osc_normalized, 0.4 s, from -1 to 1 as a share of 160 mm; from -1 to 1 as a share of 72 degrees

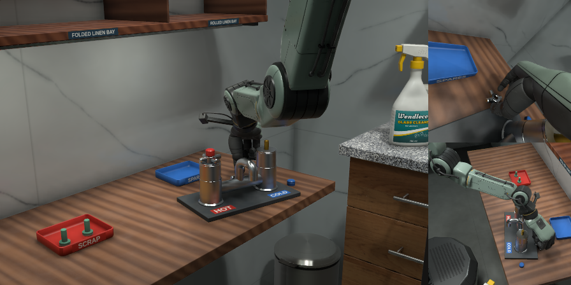R 483 -478 33, 0 0 -100, 33 -95 0, 22, tips 20 28 148, 20 85 151, 8 53 89, -13 49 80. Camera -122 720 517, 48 -83 -29, -87 -49 -1

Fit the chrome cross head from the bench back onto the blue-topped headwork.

[0.023, -0.062, -0.021, 0.000, 0.000, 0.000, 0.61, 0.000, 0.000, 0.000, 0.000, 0.000, 0.000, 0.000, 0.000, 0.000, 0.000, 0.000, 0.000]
